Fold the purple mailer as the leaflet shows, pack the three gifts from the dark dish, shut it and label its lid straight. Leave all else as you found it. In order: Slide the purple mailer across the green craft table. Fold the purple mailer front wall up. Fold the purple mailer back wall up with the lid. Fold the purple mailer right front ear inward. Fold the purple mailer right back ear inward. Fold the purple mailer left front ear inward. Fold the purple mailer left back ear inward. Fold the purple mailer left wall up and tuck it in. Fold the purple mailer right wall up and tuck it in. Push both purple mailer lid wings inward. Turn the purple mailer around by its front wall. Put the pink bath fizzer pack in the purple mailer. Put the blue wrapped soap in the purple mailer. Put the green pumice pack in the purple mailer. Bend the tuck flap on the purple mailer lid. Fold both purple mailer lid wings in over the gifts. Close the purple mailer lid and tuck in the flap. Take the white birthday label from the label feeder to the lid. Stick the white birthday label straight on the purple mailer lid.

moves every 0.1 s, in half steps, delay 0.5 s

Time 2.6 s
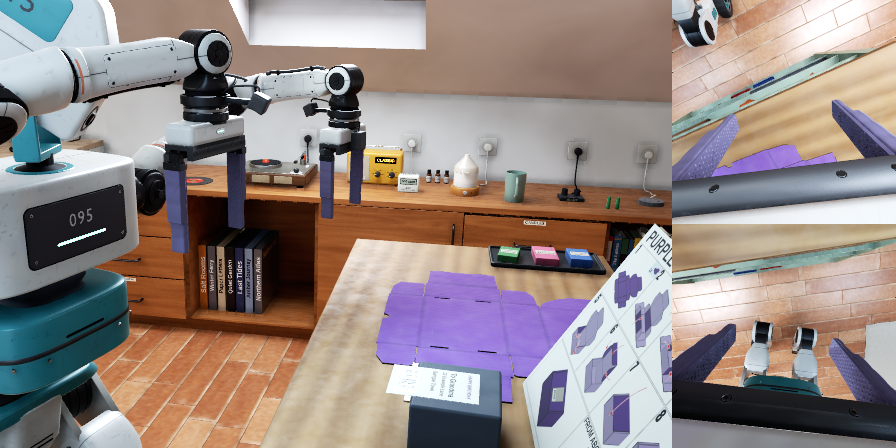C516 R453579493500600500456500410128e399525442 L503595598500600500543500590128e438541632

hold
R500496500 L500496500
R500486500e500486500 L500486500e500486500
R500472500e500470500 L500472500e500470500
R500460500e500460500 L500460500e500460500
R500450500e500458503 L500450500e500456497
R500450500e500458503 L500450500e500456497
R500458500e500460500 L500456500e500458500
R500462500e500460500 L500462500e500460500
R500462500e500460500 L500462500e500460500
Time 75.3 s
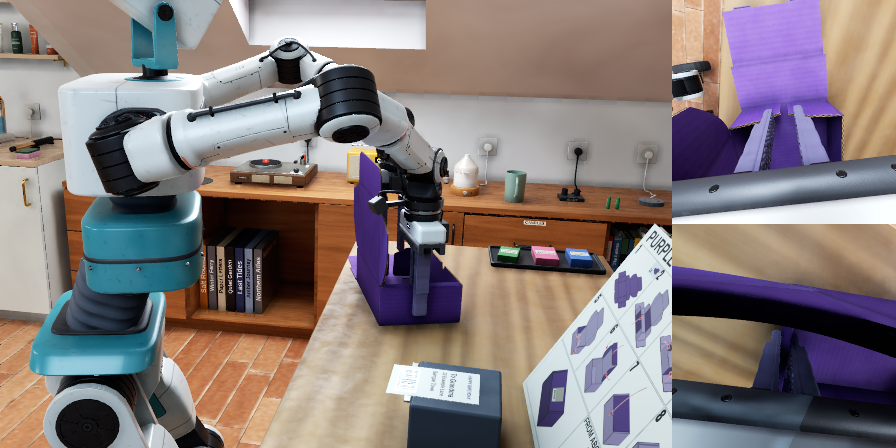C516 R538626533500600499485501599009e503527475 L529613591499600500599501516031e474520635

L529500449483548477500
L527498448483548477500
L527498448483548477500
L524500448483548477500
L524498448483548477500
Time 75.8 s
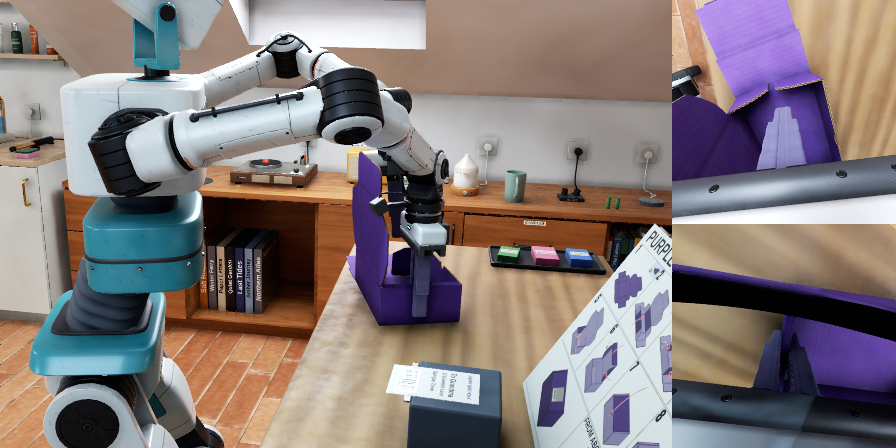C516 R538626534500600500484500599009e503527475 L534605582510599489599488488000e472519638

L524498448485548479500
L524498448485548479500
L522498448482548479500
L520496446483548477500
L519496448483548477500
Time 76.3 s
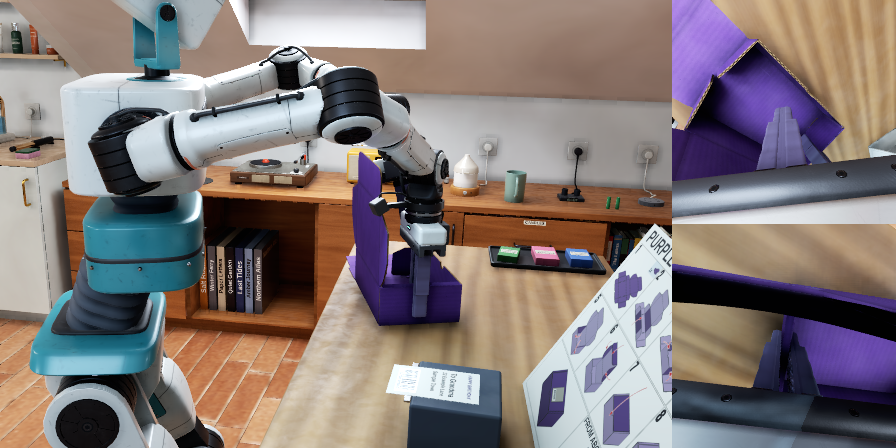C516 R538626534500600500484500599009e503527475 L541604566521591464575462447000e474528641

L520498446483546477500
L519506442486540480500
L517516438490532484500
L513524439493518490500
L510528448
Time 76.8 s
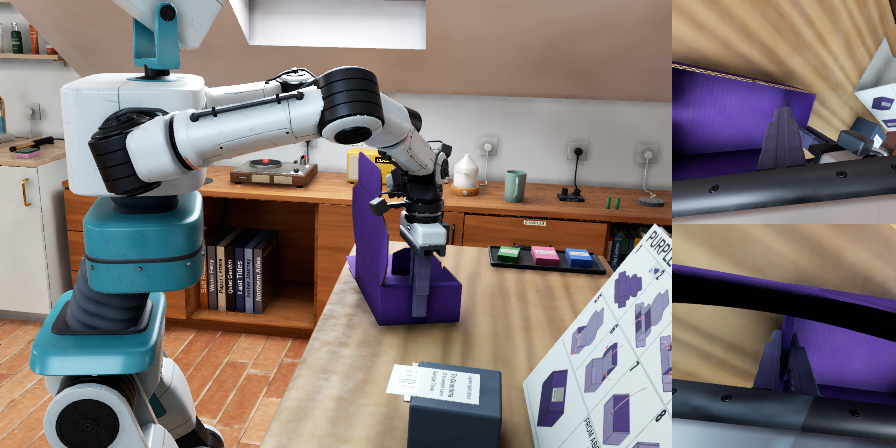C516 R538626534500600500484500599009e503527475 L547603553518581444541442429000e478542638

L507524470
L503524492
L501526501500500500500
L500530500
L500542500
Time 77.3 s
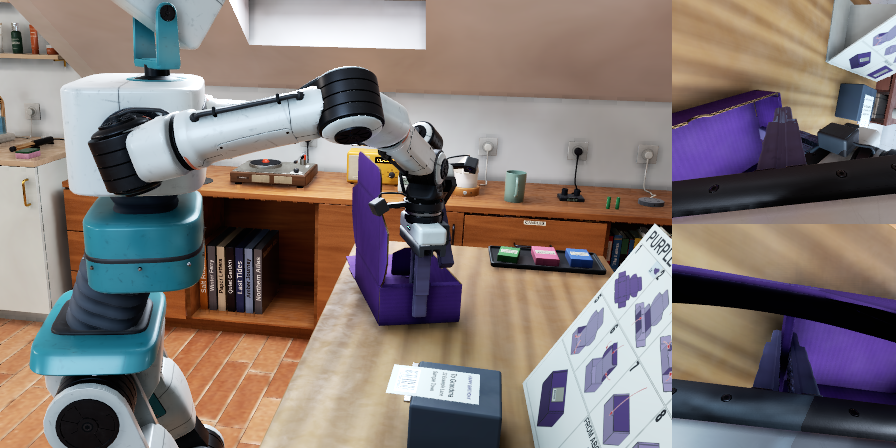C516 R538626534500600500484500599009e503527475 L551607536511573432512431428000e483552625

L500554503
L500560503
L500566503
L500570503
L500570503
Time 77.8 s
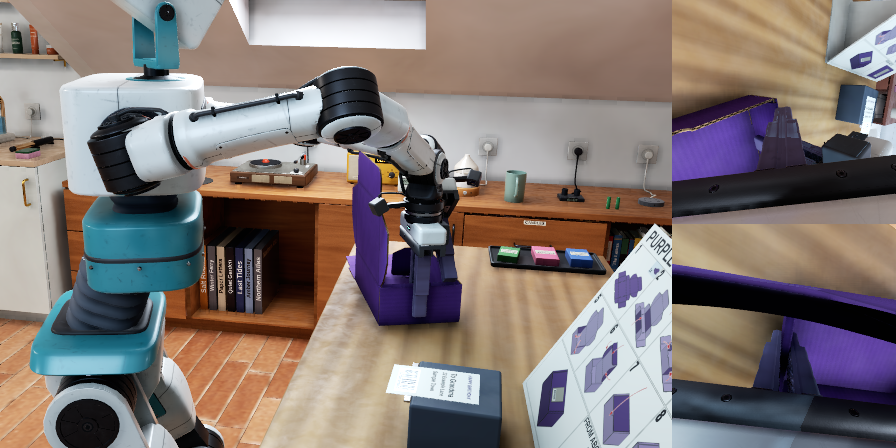C516 R538626534500600500484500599009e503527475 L552610535511571431511430429000e483555624

L500570506
hold
hold
hold
hold
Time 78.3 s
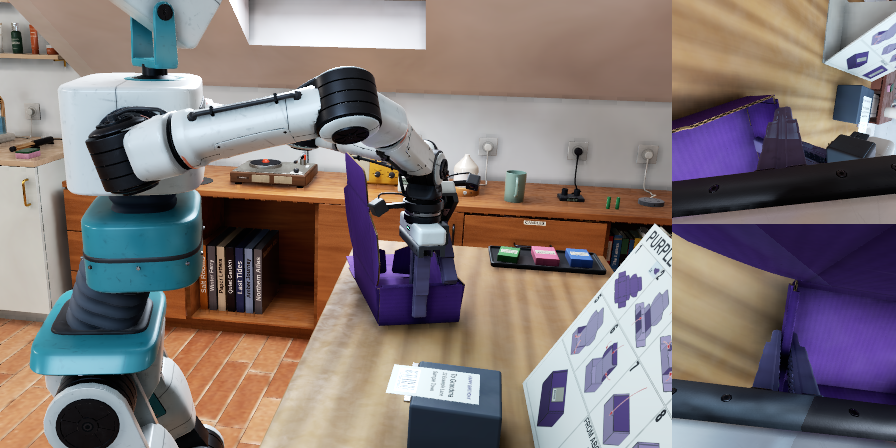C516 R538626534501600500484500599009e503528475 L552611534511569429511428432000e483557624

hold
hold
hold
hold
hold
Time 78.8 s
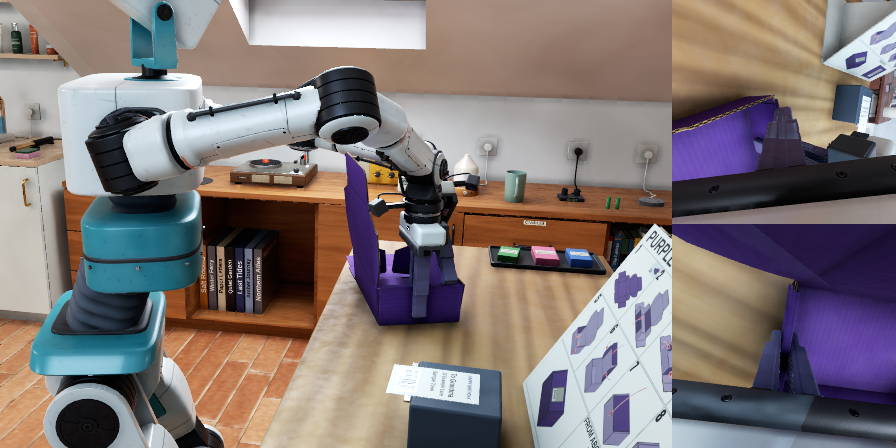C516 R538626534501600500484500599009e503528475 L552611534512569428510428432000e483557624

hold
hold
hold
hold
hold
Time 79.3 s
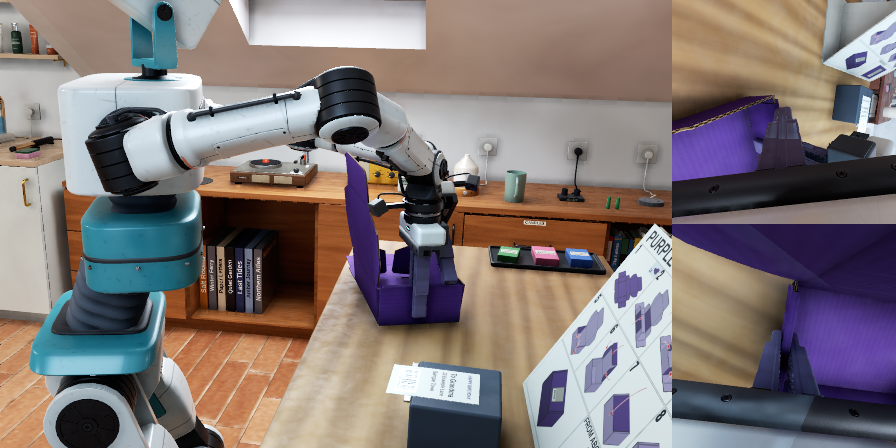C516 R538626534501600500484500599009e503528475 L552611534512569428510427432000e483557624

hold
hold
hold
hold
hold
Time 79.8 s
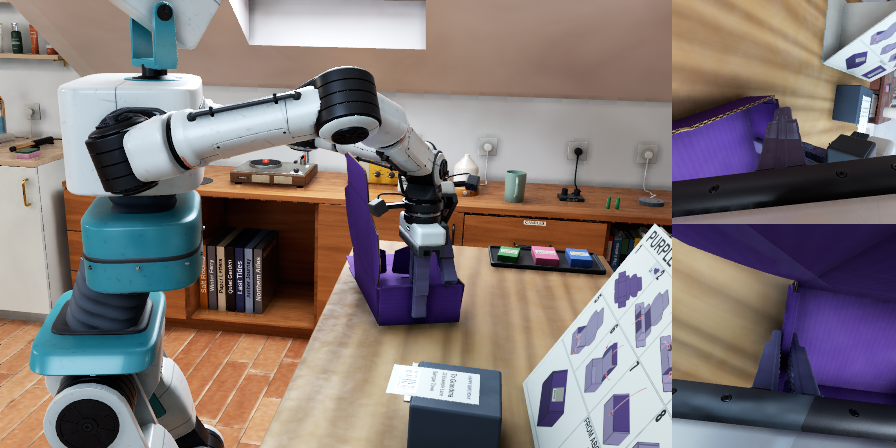C516 R538626534501600500484500599009e503528475 L552611534512569428510428432000e483557624

hold
hold
hold
R500504503501500501497 L500536506
R500504503501500501497 L499504510514500503540
L494478534520500503540
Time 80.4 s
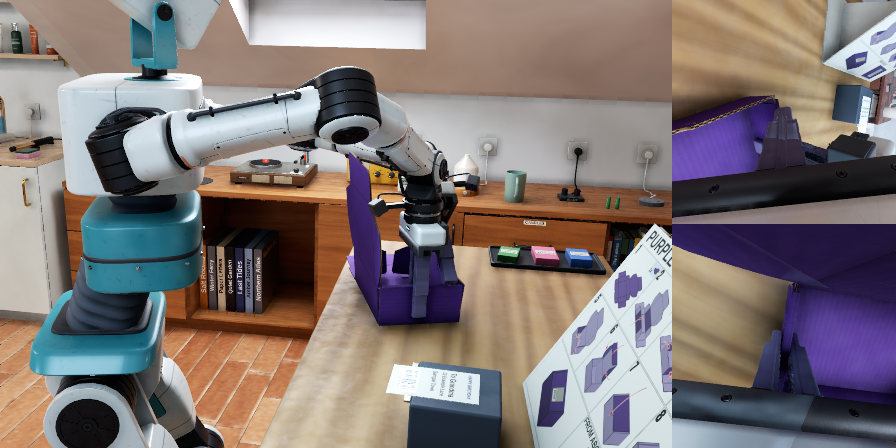C516 R538626534501600500484500599009e503528475 L552611534512569429510428432000e483557624

R500506500501500501497 L487460566527500504540
R500510500501500501497 L481458586537498506540
R500516497 L477476599545500509540
R500522497 L475488606547500507540e490428510
R500528497499500501500 L474494607544500507540
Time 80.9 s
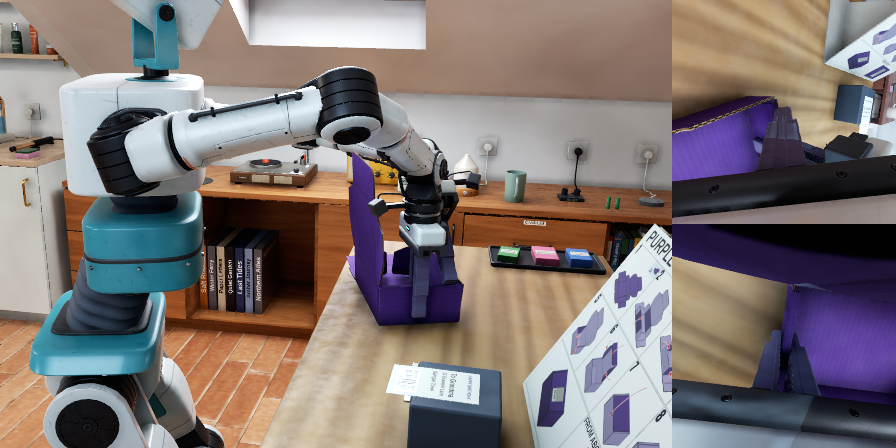C516 R538626534501600500484500599009e503527475 L551609537511574434511433427000e483552625

L469500606538500507540
L468506602532500507540
L467510600528500506526
L467512600527500507500
L467512600527500507500
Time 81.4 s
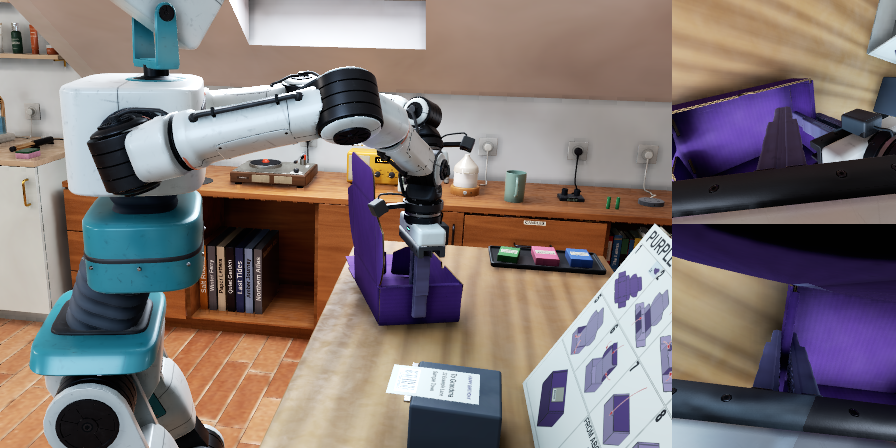C516 R538626534501600500484500599009e503528475 L545602561507592462515462409000e480534631

L468514599525502506500
L471522593511502503500
L475530589497500500500
L478536586489500500500
L481544580489500500500e451526562
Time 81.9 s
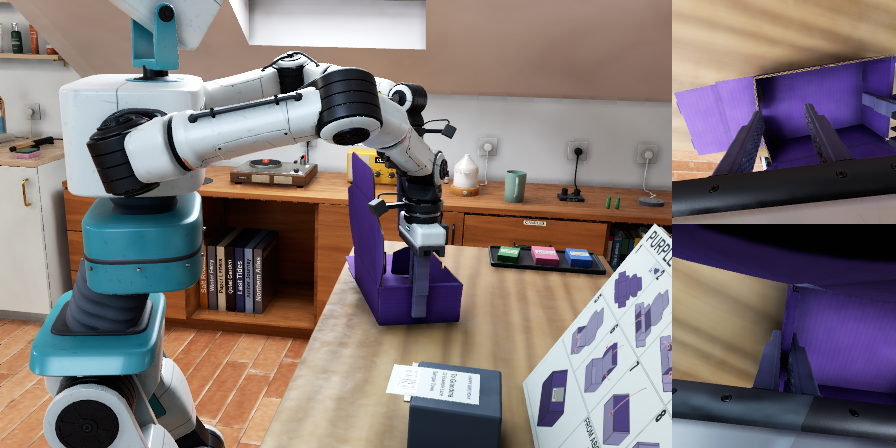C516 R538626534501600500484500599009e503528475 L534603591502600492516492402056e474527640

L487560564492500500500e466526542
L493576544
L498574524
L501560507
L503536500
